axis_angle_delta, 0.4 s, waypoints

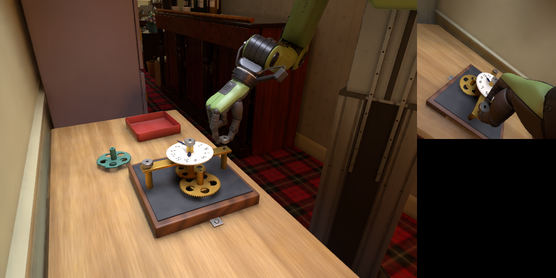R 352 -260 124, 0 0 -100, 94 -35 0, 10, tips 15 29 124, 15 63 125, 6 45 63, -10 42 56. Base. Camera 848 127 430, -67 -59 -44, -67 75 1

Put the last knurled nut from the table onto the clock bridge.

position: -0.1 0.1 -0.4; rotation: -0.11 -0.09 0.99 0.6; gripper: 0.0; thumb: 0.1 1.4 -0.4; index: 0.2 -1.5 -0.5; middle: 0.0 0.0 0.0; ring: 0.0 0.0 0.0
base: 0.0 0.0 0.0
